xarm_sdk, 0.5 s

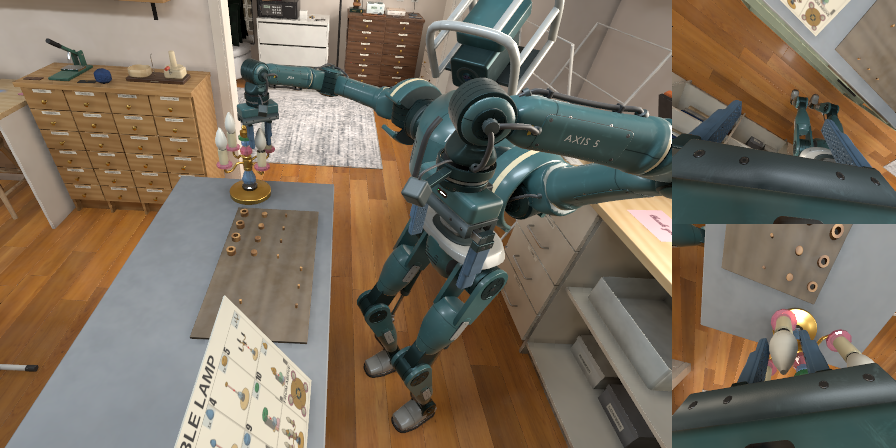R 450 -402 232, 0 0 -100, 99 16 0, 41. L 370 348 402, 0 0 -100, 0 -100 0, 110. Base. Camera 688 653 763, -34 -71 -62, -92 40 5
right.set_servo_cartesian([450.1, -402.2, 232.0, 179.8, -0.2, 99.1])
right.set_gripper_position(320)
left.set_servo_cartesian([370.0, 348.3, 401.6, -180.0, 0.0, 0.1])
left.set_gripper_position(850)
base.move(0.0, 0.0, 0.0)

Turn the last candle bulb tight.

right.set_servo_cartesian([450.2, -402.1, 232.2, 179.8, -0.2, 116.5])
right.set_gripper_position(11)
base.move(0.0, 0.1, 0.0)
